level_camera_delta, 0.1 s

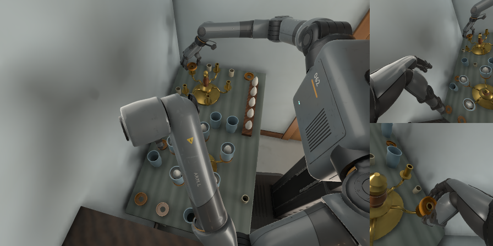R -33 869 907, -1 100 2, -95 0 -31, 52, tips 17 12 123, 27 80 124, 6 80 124, -14 43 56. L -141 494 284, 0 100 1, 55 1 -83, 96, tips 17 13 122, 29 -106 123, 6 -107 125, -13 -40 67. Base. Camera 1018, -7 86 51, 100 8 0

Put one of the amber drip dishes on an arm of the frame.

R500506500500500500485t501519498i499490499m500491498r500500500 L500500500t500500500r500500500
